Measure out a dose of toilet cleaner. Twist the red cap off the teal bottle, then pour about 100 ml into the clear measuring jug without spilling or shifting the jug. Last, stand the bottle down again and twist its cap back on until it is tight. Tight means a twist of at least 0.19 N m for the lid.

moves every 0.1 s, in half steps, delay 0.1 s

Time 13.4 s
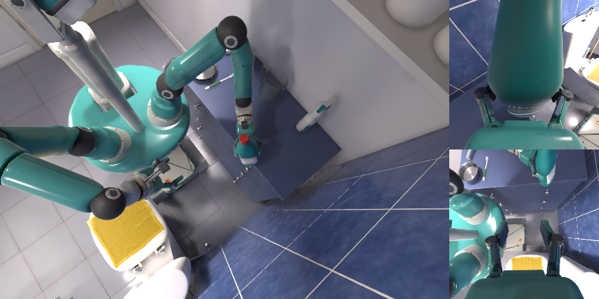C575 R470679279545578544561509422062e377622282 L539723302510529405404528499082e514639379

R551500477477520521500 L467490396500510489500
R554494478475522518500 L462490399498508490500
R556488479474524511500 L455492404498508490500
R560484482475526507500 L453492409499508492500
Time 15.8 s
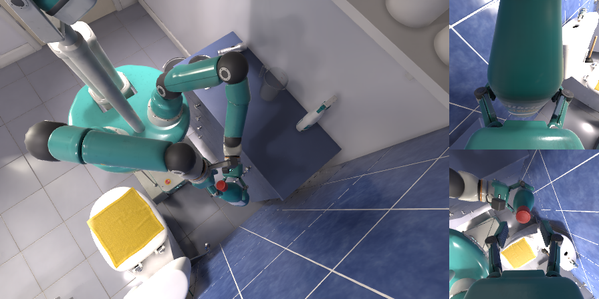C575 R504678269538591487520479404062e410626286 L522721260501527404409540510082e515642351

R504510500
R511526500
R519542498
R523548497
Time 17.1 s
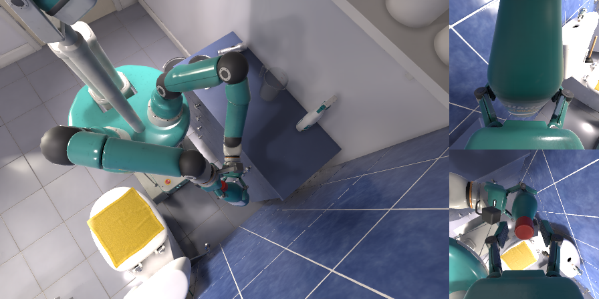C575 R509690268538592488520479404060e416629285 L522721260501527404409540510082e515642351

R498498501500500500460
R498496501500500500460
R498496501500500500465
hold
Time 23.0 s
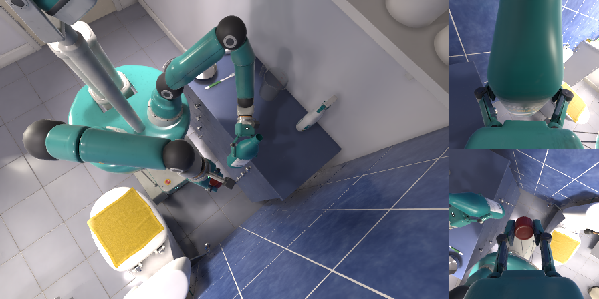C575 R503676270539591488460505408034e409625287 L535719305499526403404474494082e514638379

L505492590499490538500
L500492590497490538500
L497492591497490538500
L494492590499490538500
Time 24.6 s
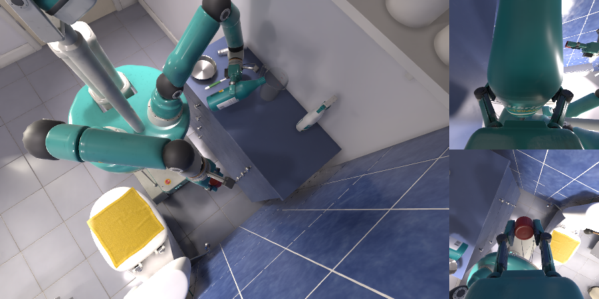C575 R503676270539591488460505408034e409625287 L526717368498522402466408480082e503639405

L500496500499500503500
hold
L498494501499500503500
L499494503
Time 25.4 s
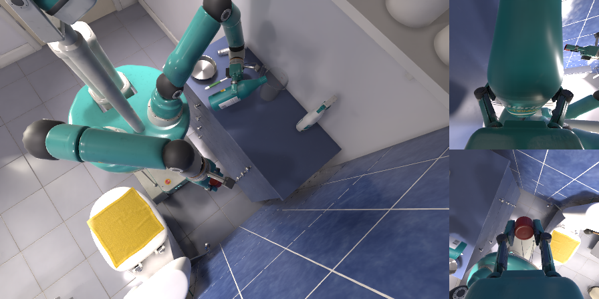C575 R503676270539591488460505408034e409625287 L528717369500521402467408480082e503639406

L552496529501484502500
L550494528500484500500
L538494520498486501500
L525496513
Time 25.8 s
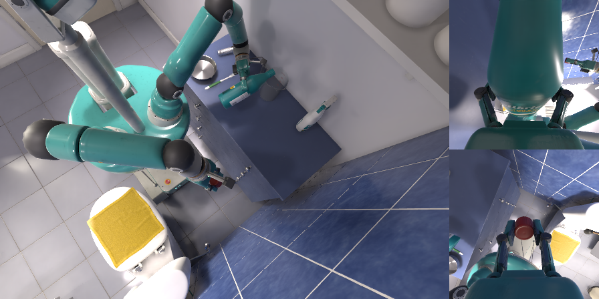C575 R503676270539591488460505408034e409625287 L540717375512522403470408475082e504642408

L511496506501496502500
hold
L498494501
L498494501498500501500
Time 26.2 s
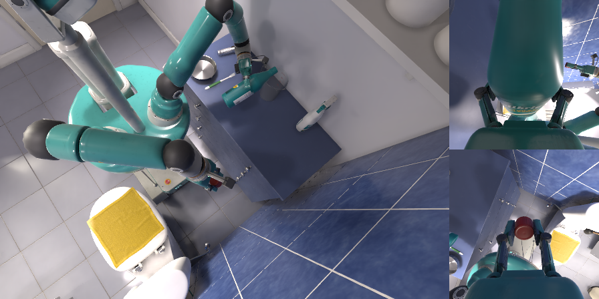C575 R503676270539591488460505408034e409625287 L542717377515522404471408474082e505642408

hold
L498496501
hold
hold
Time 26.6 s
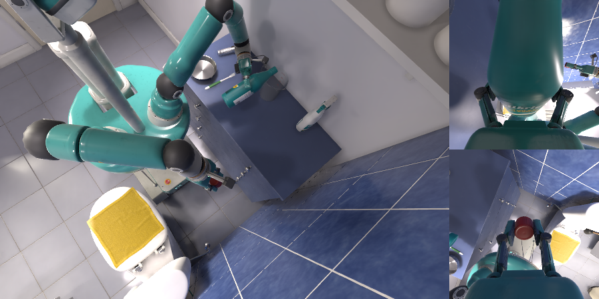C575 R503676270539591488460505408034e409625287 L542717377515522404471408475082e505642408

hold
hold
L497494499
hold
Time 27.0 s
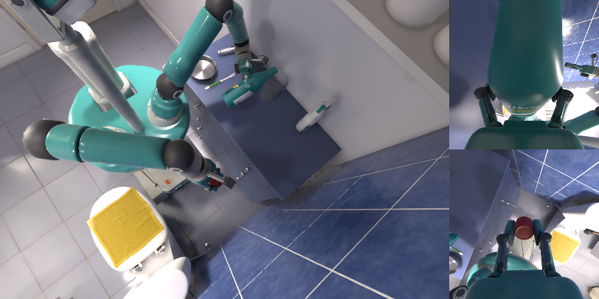C575 R503676270539591488460505408034e409625287 L542717377515522404471408475082e505642408

L498496501
hold
L497500499496500506500
L494510492493500514500
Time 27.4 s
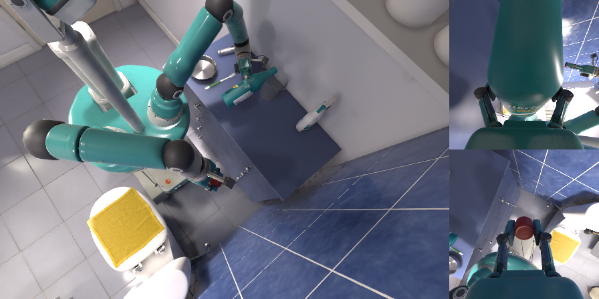C575 R503676270539591488460505408034e409625287 L542717377515521404471408475082e505642408

L493510490491500519500
L493496494490500522500
L495484498490500522500
L496482500489500520500
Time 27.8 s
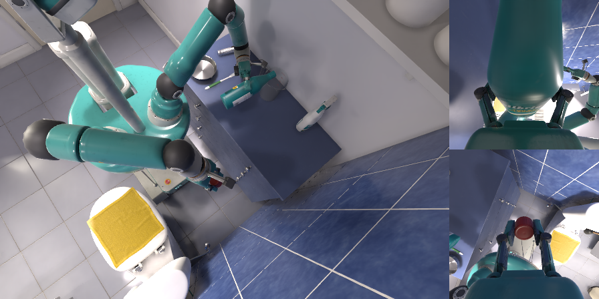C575 R503676270539591488460505408034e409625287 L541718375512517402485403482082e507645409

L497482499490500517500
L498486501493500514500
L498486501494500511500
L498486501494500511500
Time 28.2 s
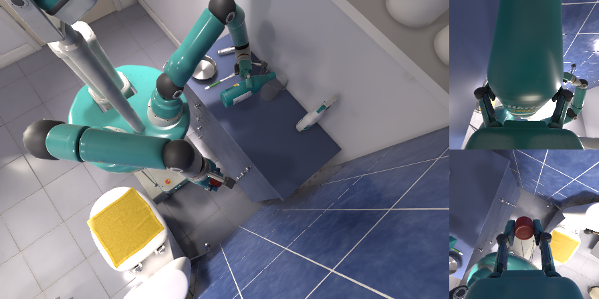C575 R503676270539591488460505408034e409625287 L541716375511512401495401487082e507645410

L498488501495500509500
hold
hold
L500496500
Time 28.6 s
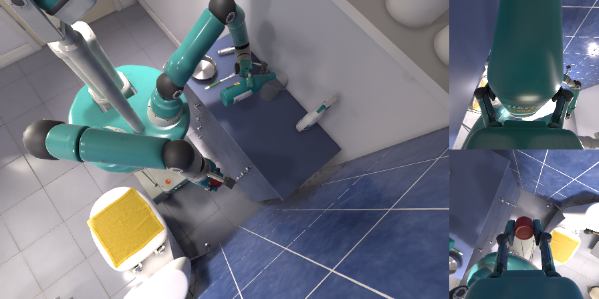C575 R503676270539591488460505408034e409625287 L540714375510510401500400490082e507645410

hold
hold
hold
hold
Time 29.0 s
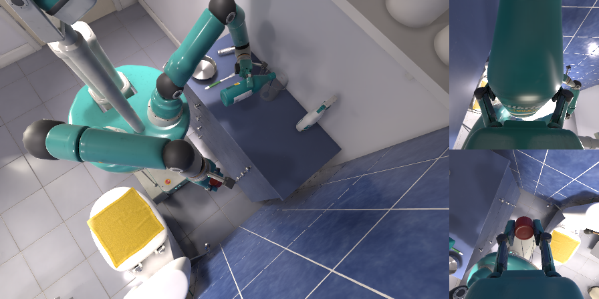C575 R503676270539591488460505408034e409625287 L541714375510510401500400490082e508646410

hold
hold
hold
hold
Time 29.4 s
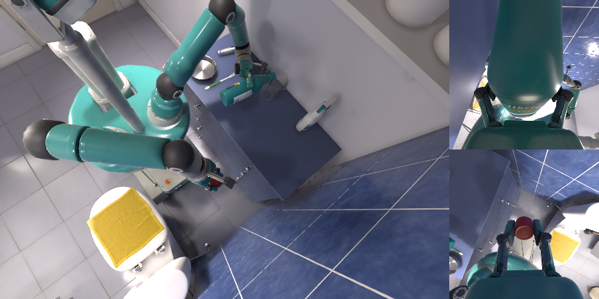C575 R503676270539591488460505408034e409625287 L541714375510510401500400490082e508646410

hold
hold
hold
hold
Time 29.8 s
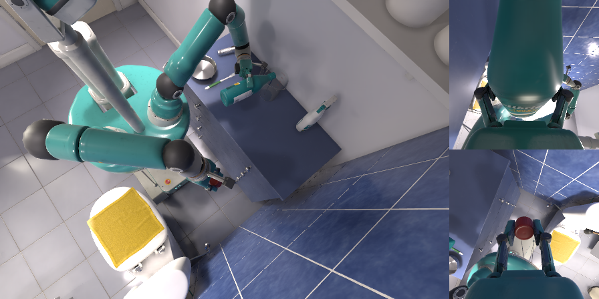C575 R503676270539591488460505408034e409625287 L541714375510510401500400490082e508646410

hold
hold
hold
hold
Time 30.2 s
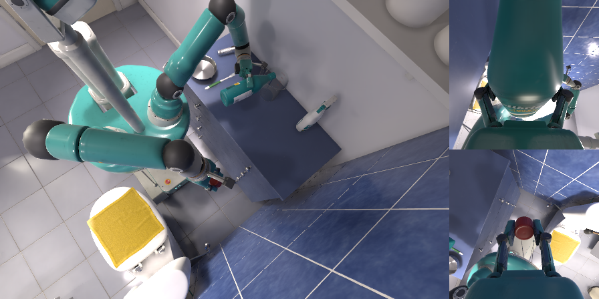C575 R503676270539591488460505408034e409625287 L541714375510510401500400490082e508646410

hold
hold
hold
hold
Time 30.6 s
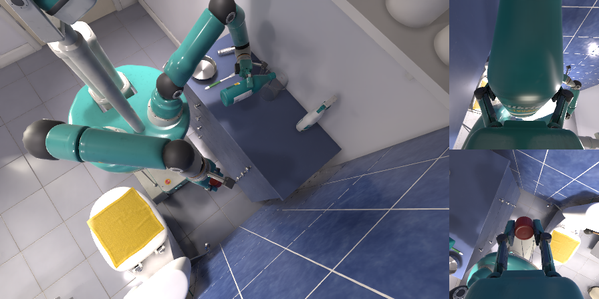C575 R503676270539591488460505408034e409625287 L541714375510510401500400490082e508646410

hold
hold
hold
L498494501499500503500
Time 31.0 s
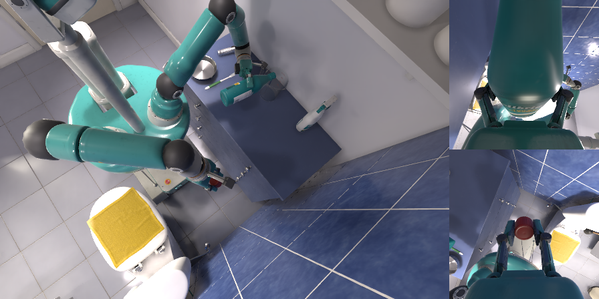C575 R503676270539591488460505408034e409625287 L541714375510510401500400490082e508646410

hold
L498494501499500503500
hold
hold
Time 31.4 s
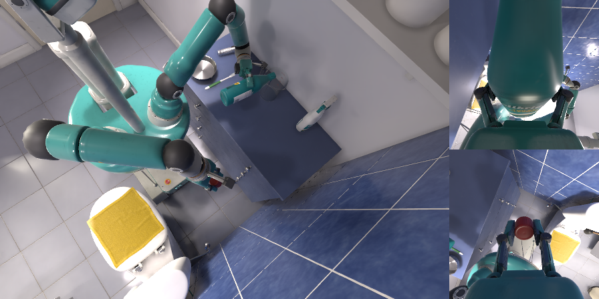C575 R503676270539591488460505408034e409625287 L541714375510509401502400491082e508646410

hold
hold
L500494500499500503500
L500492500497500503500
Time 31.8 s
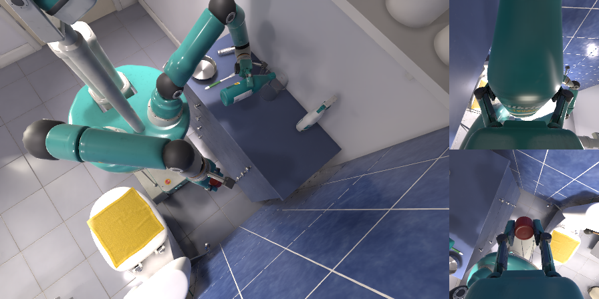C575 R503676270539591488460505408034e409625287 L541714375510509401502400491082e508646410

hold
hold
hold
hold
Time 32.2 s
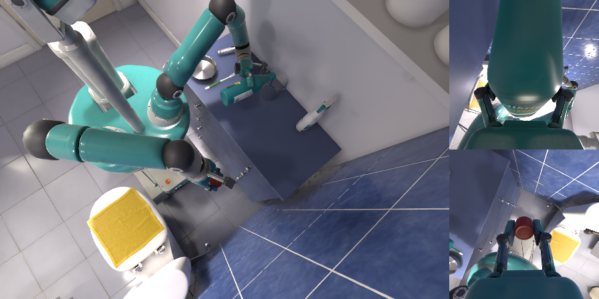C575 R503676270539591488460505408034e409625287 L541714375510508401503400492082e508646410

hold
hold
hold
hold
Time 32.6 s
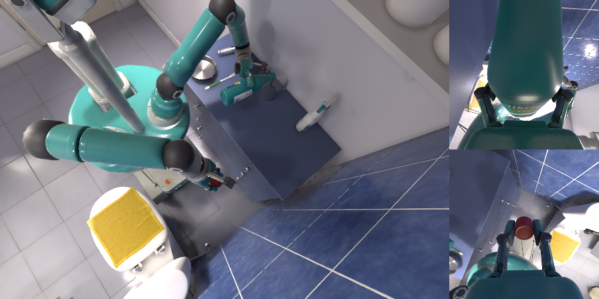C575 R503676270539591488460505408034e409625287 L541714375510508401503400492082e508646410

L498494501499500503500
L498492501500500504500
hold
hold
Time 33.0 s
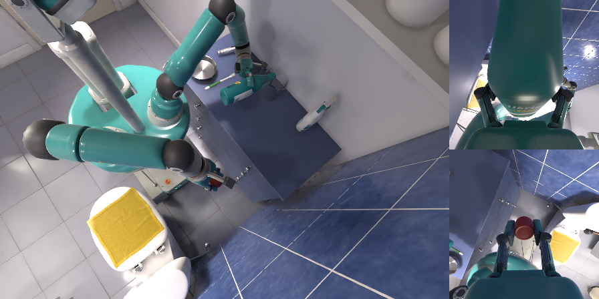C575 R503676270539591488460505408034e409625287 L541713375510508401505400492082e508646410

L500496500498500501500
hold
hold
hold
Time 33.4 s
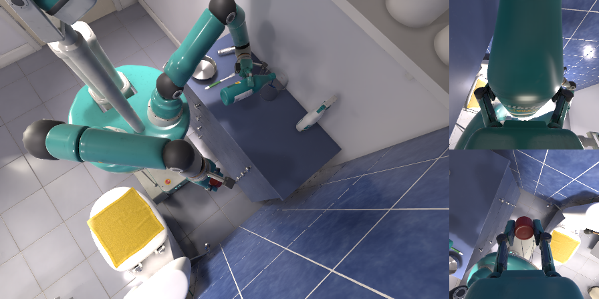C575 R503676270539591488460505408034e409625287 L541713375510508401505400493082e508646410

L498494501499500503500
hold
L501494502499500503500
hold
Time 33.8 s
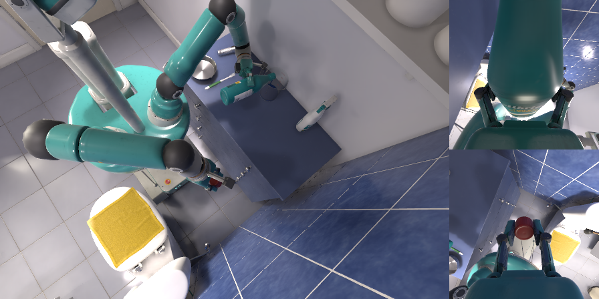C575 R503676270539591488460505408034e409625287 L541713375510507401506400493082e508646410

hold
hold
hold
L497504499505500491500
